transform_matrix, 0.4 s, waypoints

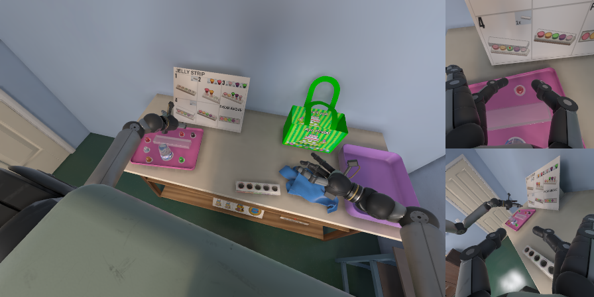R 505 -124 246, 28 96 -8, 81 -28 -51, 46, tips 0 -33 145, 23 102 130, 0 30 146, -23 102 130. L 621 481 117, 71 8 -70, 0 -99 -12, 40, tips 0 30 145, 23 -97 134, 0 -28 147, -23 -97 134. Base. Head 22 55. Camera 121 27 790, 53 21 -82, 38 -93 0
right matrix: 0.514 0.812 0.277 0.505 -0.080 -0.276 0.958 -0.124 0.854 -0.515 -0.077 0.246; gripper: 0.046; thumb: 0.000 -0.033 0.145; index: 0.023 0.102 0.130; middle: 0.000 0.030 0.146; ring: -0.023 0.102 0.130
left matrix: 0.709 0.000 0.705 0.621 -0.082 -0.993 0.082 0.481 0.700 -0.117 -0.704 0.117; gripper: 0.040; thumb: 0.000 0.030 0.145; index: 0.023 -0.097 0.134; middle: 0.000 -0.028 0.147; ring: -0.023 -0.097 0.134
base: 0.000 0.000 0.000
head: 0.385 0.962

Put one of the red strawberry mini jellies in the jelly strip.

right matrix: 0.616 0.727 0.305 0.505 -0.114 -0.300 0.947 -0.120 0.780 -0.618 -0.102 0.215; index: 0.023 0.103 0.129; middle: 0.000 0.031 0.147; ring: -0.023 0.103 0.129
left matrix: 0.734 0.062 0.677 0.621 0.002 -0.996 0.089 0.482 0.680 -0.064 -0.731 0.078; index: 0.023 -0.102 0.129; ring: -0.023 -0.102 0.129
head: 0.383 0.962
